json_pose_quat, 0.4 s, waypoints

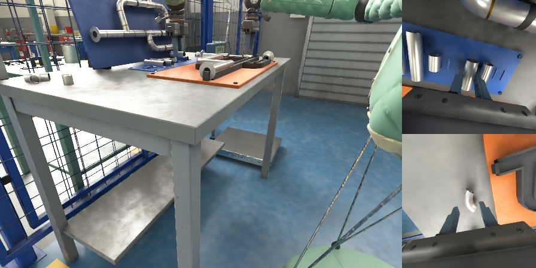R 726 -531 861, 0 0 -100, -10 99 0, 46. L 923 -215 845, 0 0 -100, 18 -98 0, 24. Camera 182 568 943, 55 -72 -43, -79 -61 1
{"right": {"position": [0.726, -0.531, 0.861], "rotation": [0.000, 0.053, -0.999, 0.000], "gripper": 0.046}, "left": {"position": [0.923, -0.215, 0.845], "rotation": [0.000, 0.996, 0.090, -0.001], "gripper": 0.024}}

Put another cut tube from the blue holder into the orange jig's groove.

{"left": {"position": [0.860, -0.206, 0.908], "rotation": [0.001, 0.996, -0.086, 0.001], "gripper": 0.000}}
